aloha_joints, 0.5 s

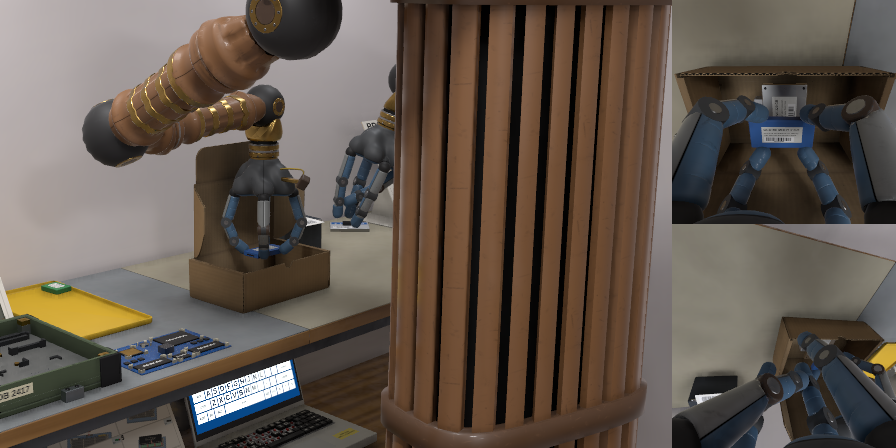R joints 65 40 -78 123 55 -102 -29, 596 -195 964, 17 30 -94, 29 89 34, 0, tips 0 27 160, 32 6 190, -1 36 190, -32 3 190. L joints 22 63 -87 91 63 -94 39, 659 -14 898, -1 1 -100, -88 48 2, 59, tips 0 39 178, 39 1 177, -1 -39 177, -39 0 177. Torso joints 400. Base. Camera -1118 915 1412, 83 -51 -23, -52 -85 1
[0.386, 1.099, -1.512, 1.596, 1.105, -1.645, 0.683, 0.30, 0.000, 0.039, 0.178, 0.039, 0.001, 0.177, -0.001, -0.039, 0.177, -0.039, 0.000, 0.177, 1.132, 0.701, -1.368, 2.140, 0.959, -1.785, -0.503, 0.00, 0.000, 0.027, 0.160, 0.032, 0.006, 0.190, -0.001, 0.036, 0.190, -0.032, 0.003, 0.190, 0.400, 0.000, 0.000, 0.000]

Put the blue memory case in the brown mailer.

[0.391, 1.053, -1.555, 1.550, 1.046, -1.574, 0.656, 0.22, 0.000, 0.033, 0.176, 0.031, -0.003, 0.174, 0.004, -0.032, 0.175, -0.030, 0.004, 0.174, 1.134, 0.700, -1.369, 2.140, 0.959, -1.783, -0.505, 0.00, 0.000, 0.028, 0.160, 0.032, 0.006, 0.190, -0.001, 0.034, 0.189, -0.033, 0.003, 0.190, 0.400, 0.000, 0.000, 0.000]
